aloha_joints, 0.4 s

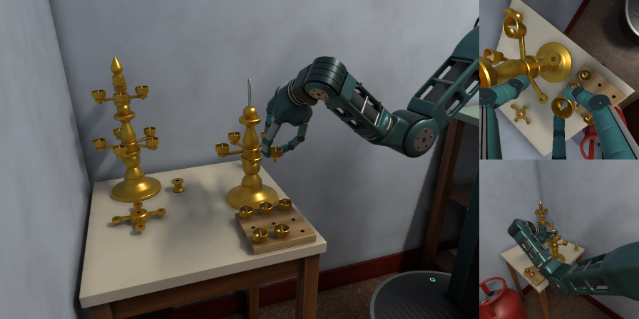R joints -4 39 91 -66 -104 -124, 576 -118 917, 12 -38 -92, -7 92 -39, 56, tips 0 -56 152, 13 8 154, -33 19 153. Torso joints 565. Base. Camera 890 656 1252, -25 -88 -41, -96 28 -3
[-0.073, 0.689, 1.589, -1.155, -1.815, -2.157, 0.38, 0.000, -0.056, 0.152, 0.013, 0.008, 0.154, -0.033, 0.019, 0.153, 0.565, 0.000, 0.000, 0.000]

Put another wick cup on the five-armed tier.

[0.010, 0.689, 1.607, -1.164, -1.815, -2.194, 0.28, 0.000, -0.056, 0.153, 0.011, 0.006, 0.152, -0.029, 0.017, 0.152, 0.565, 0.000, 0.000, 0.000]
